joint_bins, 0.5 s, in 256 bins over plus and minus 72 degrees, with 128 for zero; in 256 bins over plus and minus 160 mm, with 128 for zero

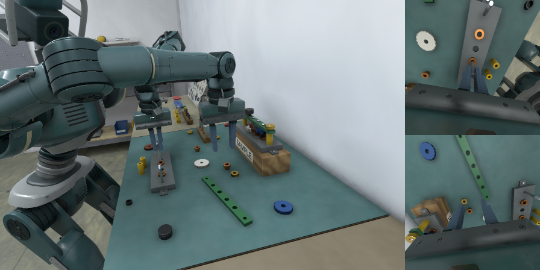R joints 108 11 -108 69 -68 84 -59, 538 -43 128, 0 0 -100, -93 -38 0, 39. L joints 116 20 -109 123 -74 69 28, 312 36 87, 0 0 -100, -93 -38 0, 9. Torso joints 347. Base. Camera 595 -593 384, -19 91 -37, 98 17 -8

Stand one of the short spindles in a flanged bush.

128 128 128 128 128 128 128 89 127 128 127 128 127 127 129 1 128 128 128 128
